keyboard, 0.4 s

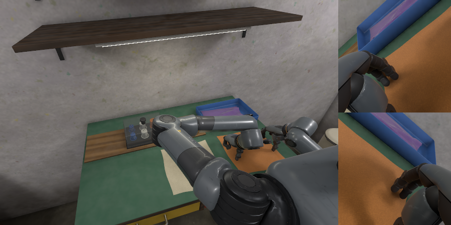R 483 697 638, -1 100 2, -25 -2 97, 71, tips 16 3 123, 28 90 125, 6 90 125, -13 40 67. L 289 698 589, 0 100 2, 24 2 -97, 70, tips 16 -3 124, 28 -90 125, 6 -90 125, -13 -40 67. Base. Camera 715, -2 61 80, 100 4 0

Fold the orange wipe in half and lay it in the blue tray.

R> f3 L> f2
